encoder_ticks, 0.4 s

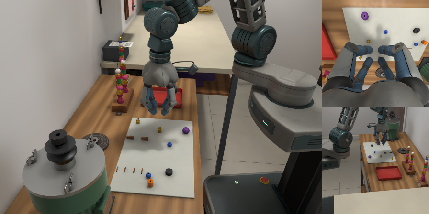R joints 49 -75 21 104 0 55 -9, 511 43 130, 0 0 -100, 82 57 0, 26, tips 0 -23 157, 23 0 158, 0 23 157, -24 0 157. Torso joints 521. Base. Camera 571 719 555, -8 -84 -53, -100 9 1
2606,1190,2282,3234,2052,2677,1947,26,0,-23,157,23,0,158,0,23,157,-24,0,157,521,0,0,2048

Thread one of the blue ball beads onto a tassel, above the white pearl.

2575,1133,2324,3300,2047,2569,2038,27,0,-23,157,23,0,157,0,23,157,-24,0,157,521,0,0,2048
